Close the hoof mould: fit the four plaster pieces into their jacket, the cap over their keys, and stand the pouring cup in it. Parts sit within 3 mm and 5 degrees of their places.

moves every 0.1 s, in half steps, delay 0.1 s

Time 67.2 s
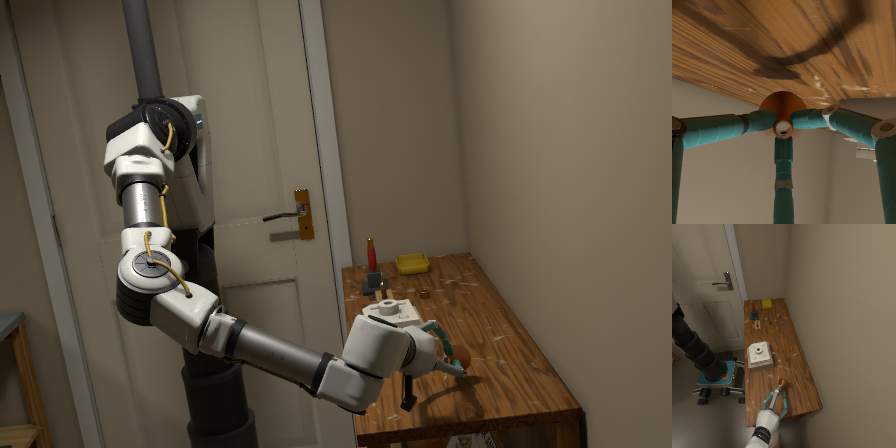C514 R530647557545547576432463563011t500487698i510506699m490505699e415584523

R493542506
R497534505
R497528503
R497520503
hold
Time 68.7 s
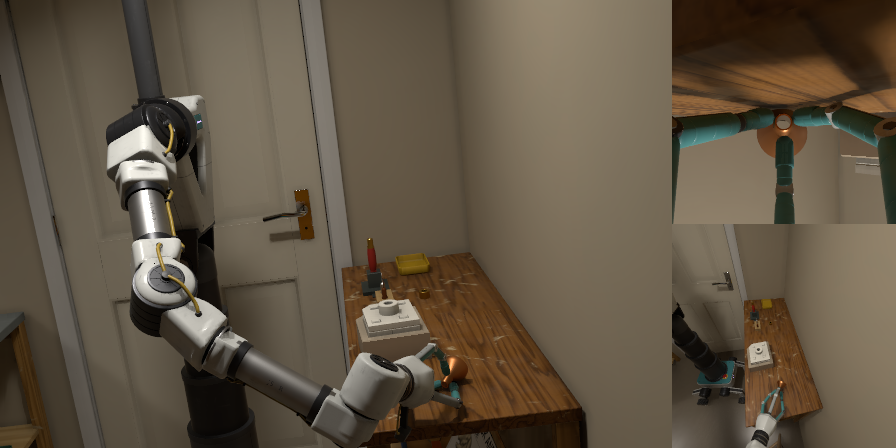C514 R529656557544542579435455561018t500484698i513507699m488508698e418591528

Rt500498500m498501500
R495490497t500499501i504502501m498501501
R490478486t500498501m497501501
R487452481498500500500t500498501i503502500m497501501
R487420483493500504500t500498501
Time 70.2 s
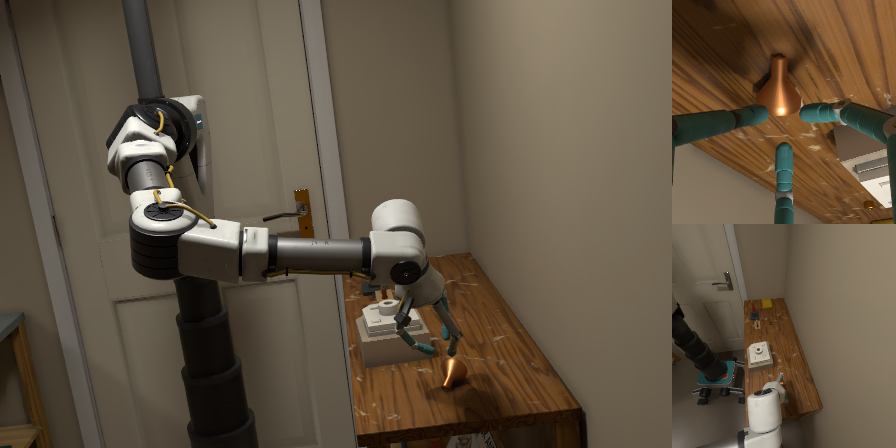C514 R529640560520590538446478581030t500479699i519511699m481511700e425564517

R519488534436500532500
R517490535434500535500
R517490535434500535500
R517492535434500535500
R517492535438500532500
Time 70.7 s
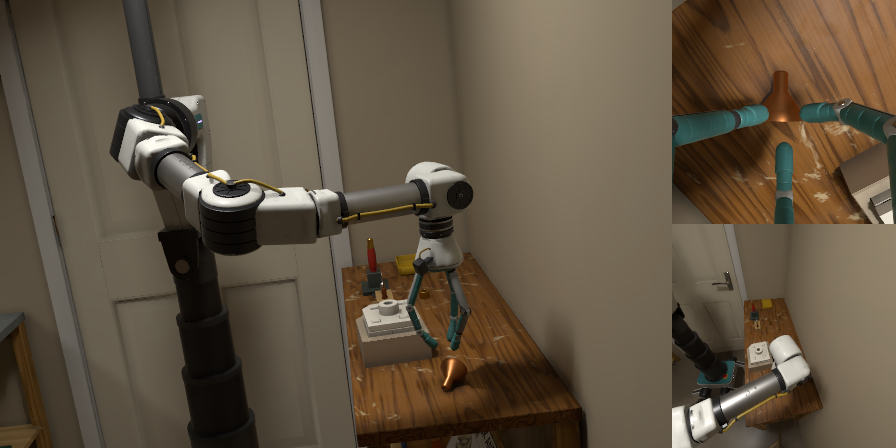C514 R532639563497600497449501586030t500479699i519511699m481511700e450561527

R515494533442500531500
R512494530449500525500
R508496525460500520500e575486585
R506496517472500513500e550486560
Re529488534
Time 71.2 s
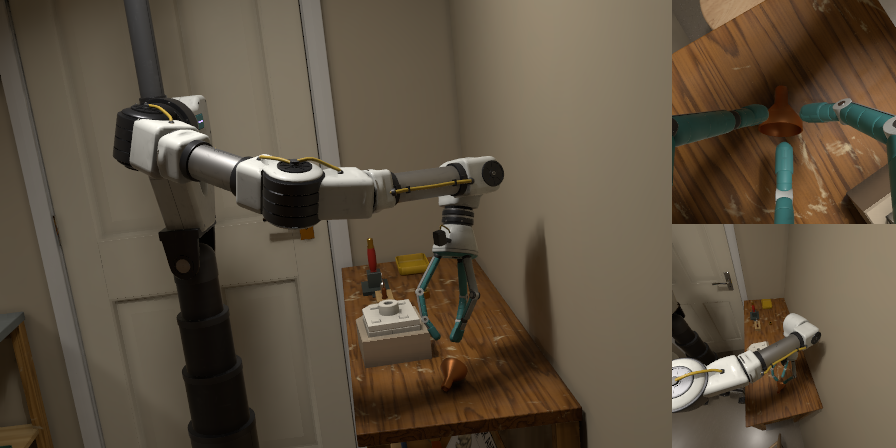C514 R534638567479591464447521582030t500479699i519511699m481511700e472559546

hold
hold
R496498501498500500500
hold
hold
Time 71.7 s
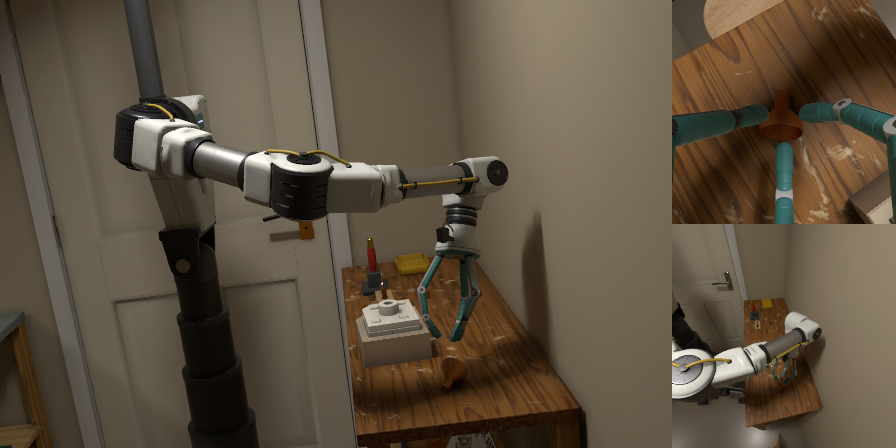C514 R534638567476588459447523581030t500479699i519511699m481511700e476557550

R500514498500502500500t500502500i498499500m502499500
R499532494t500504499i495497499m506496498
R497548488500504498500t500502500i498499500m502499500
R494554485500504498500t500502499i497499499m503498499
R492546485t500506499i493496498m507496498
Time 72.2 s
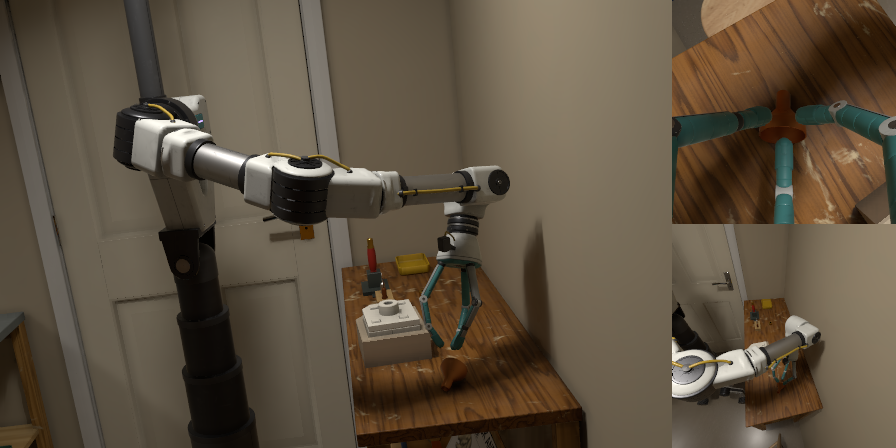C514 R534643565476588459448523582023t500482699i516509699m485509699e476559551

R490538486t500499500i500500501m500499500
R491528490t500502499i497498499m503498499
R492518494t500499501i502501501m497502501
R495508497m498502501
Ri502501501
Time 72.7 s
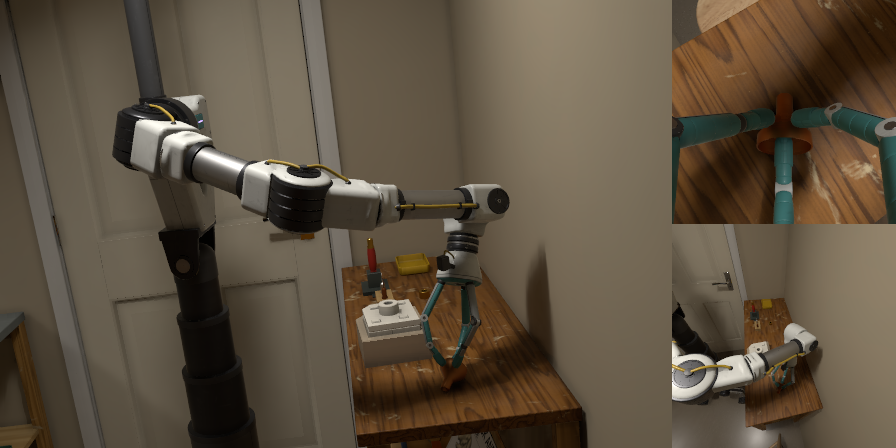C514 R532650563476588460449524583017t500484699i512507699m488507698e474562550

hold
Rt500502500i499499500m501499500
Rt500504500i497498500m503498500
Rt500504500
Rt500504500i496498500m503498500
Rt500504500i496498500m503498500
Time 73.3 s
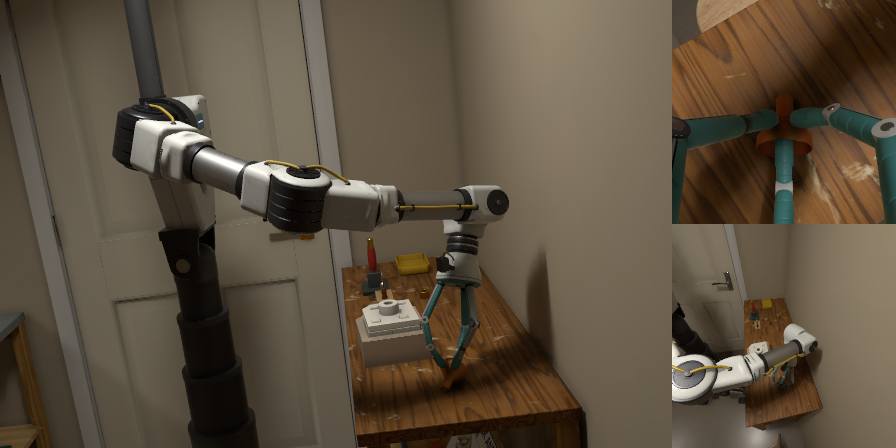C514 R532650562476588460449524583012t500488699i511506699m489507699e474563550

Rt500505500m503498500
Rt500505500i496498500m503498500
Rt500505500i496498500m503498500
Rt500499500i496498500m504498500
Rt500501500i499500500m501500500
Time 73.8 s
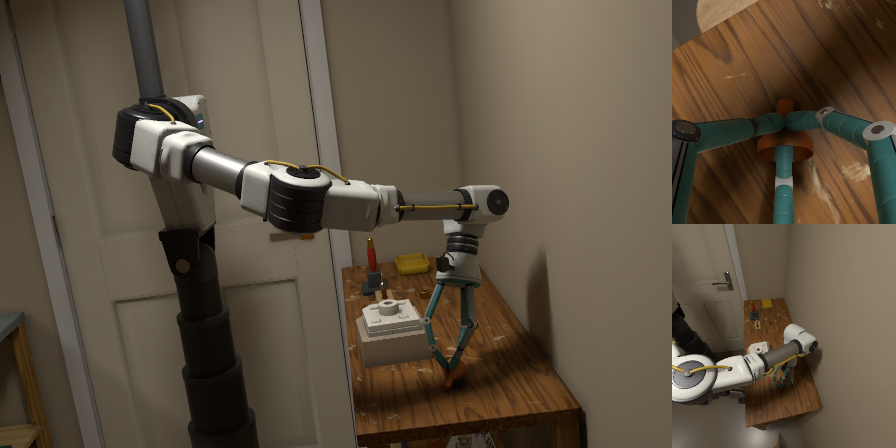C514 R532650562476588460449524583002t500494700i506503700m492504700e474563550

Rt500506498i495497498m505497498
Rt500510496i490495495m510494495
Rt500507497i492496496m508495496
Rt500507497i491495496m509494496
hold
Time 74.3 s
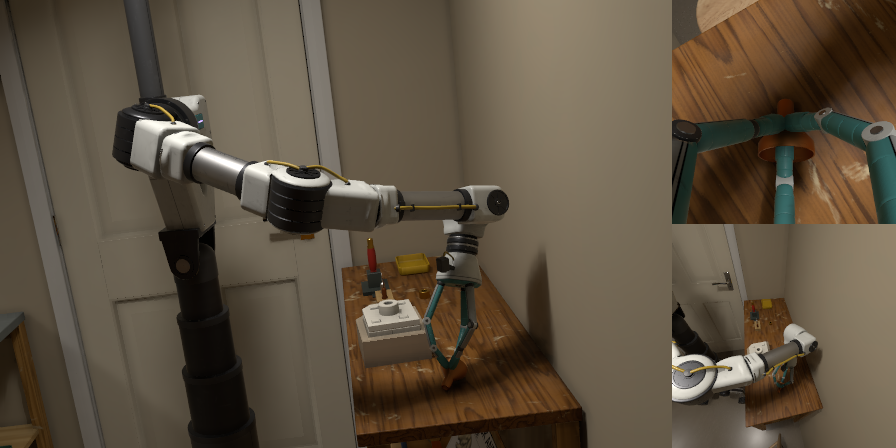C514 R532650562476588460449524583000t500495699i505503699m493504699e474563550

hold
R497480503
R495460505502500500500
R492428510505500497500
R489400515511500495500
R483380521518498491500e476438446
R474374529526498489500t500508497i491494496e466438438
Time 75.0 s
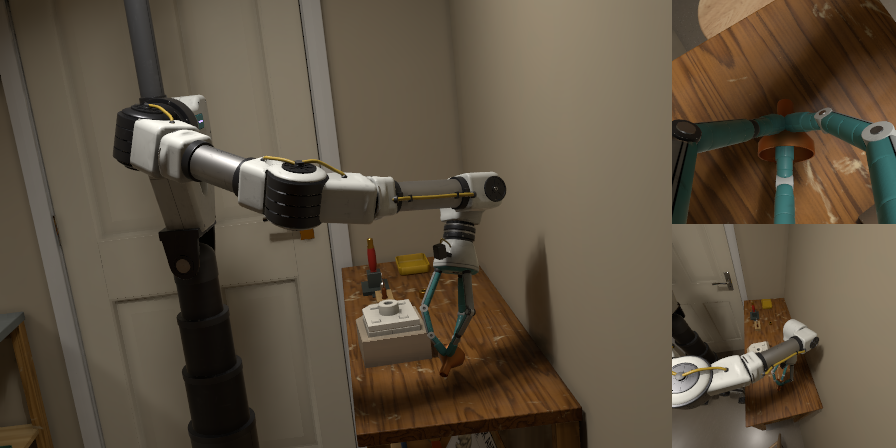C514 R532642564477590462449523583000t500495699i505503699m493504699e473559547

R463388542537498483500t500509497i489494495m510493495e444448423
R452410555546498478500t500510497i488493495m512492495
R444438563553498474500t500510496i487492494
R440460566559496473500
R439480569561496472500
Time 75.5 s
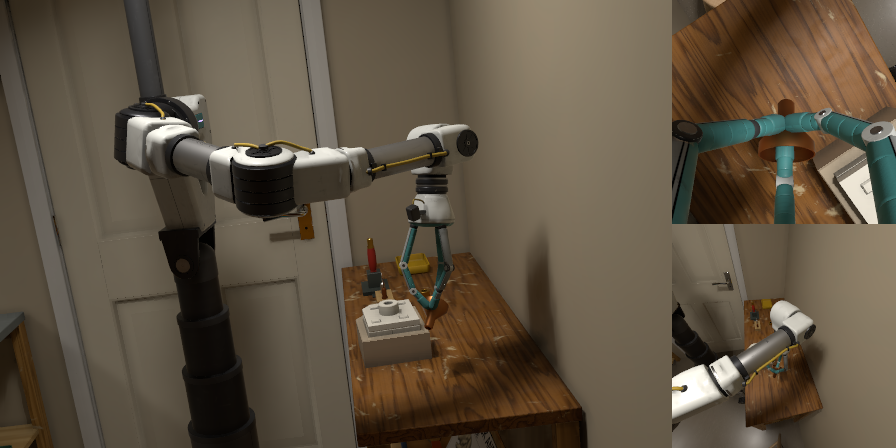C514 R526623573490598484449509586000t500496699i505503699m494504699e461550532

R439490569561496471500e377534428
R439494571561498471500
R441496570560498469500
R442498572562498468500
R444500572560496469500
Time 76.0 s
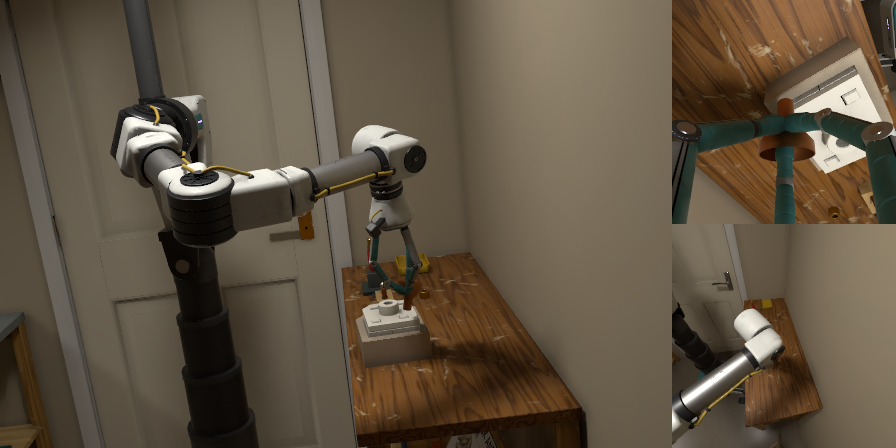C514 R516621589510597524447485583000t500496699i505503699m494504699e438556519

R445500567558496469500
R451502562553498472500m512492494
R464510546540500478500
R477518531527500485500
R488518517t500508497i489494496m510493496
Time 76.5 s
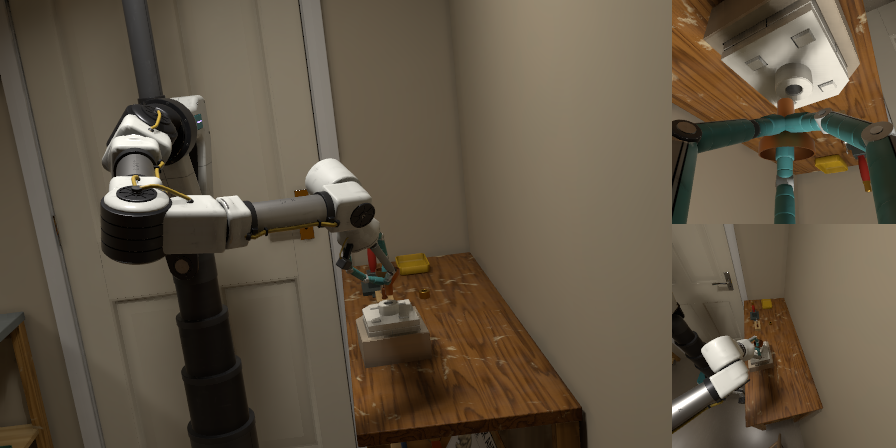C514 R507620604527578556440468573000t500496699i505503699m494504699e416557512

Rt500507498i492495497m508494497
hold
hold
hold
R499506502504502499500i491495496
